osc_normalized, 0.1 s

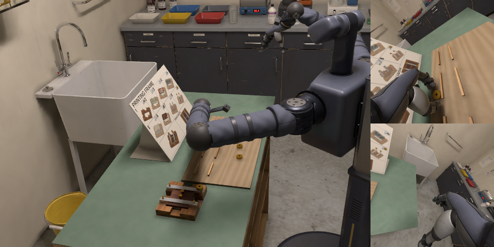R 537 -247 293, 0 0 -100, 100 0 0, 96, tips 15 -12 123, 21 106 124, 4 106 125, -13 107 122, -28 104 102. L 524 232 40, 0 0 -100, -80 60 0, 36, tips 15 -21 124, 23 -72 125, 6 -72 125, -10 -40 66, -21 -39 59. Base. Camera -607 1228 966, 68 -54 -50, -65 -75 -8

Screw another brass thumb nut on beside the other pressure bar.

[0.000, 0.000, 0.000, 0.000, 0.000, 0.000, -1.00, 0.000, 0.000, 0.000, 0.000, 0.000, 0.000, 0.000, 0.000, 0.000, 0.000, 0.000, 0.000, 0.000, 0.000, 0.000, 0.001, 0.000, -0.025, 0.000, 0.000, 0.000, 0.25, 0.000, 0.000, 0.000, 0.000, 0.000, 0.000, 0.000, 0.000, 0.000, 0.000, 0.000, 0.000, 0.000, 0.000, 0.000, 0.000, 0.000, 0.000]
